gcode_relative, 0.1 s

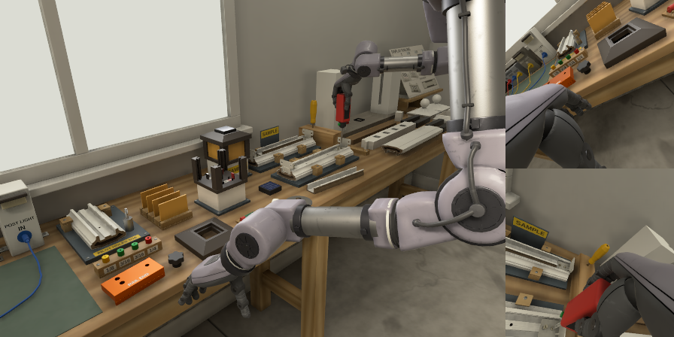R 431 -551 955, -1 0 -100, 80 -60 -1, 36, tips 13 21 124, 23 71 125, 5 73 126, -13 73 121, -32 67 110. L 355 355 745, 0 0 -100, -100 0 0, 96, tips 15 12 123, 26 -105 124, 5 -106 125, -16 -106 122, -40 -102 103. Base. Camera -19 795 1264, 50 -78 -37, -85 -53 -4

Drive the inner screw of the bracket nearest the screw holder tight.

T1 G91 G1 X-0.2 Y0.6 Z1.8 A0.0 B0.1 C3.6 S21.1
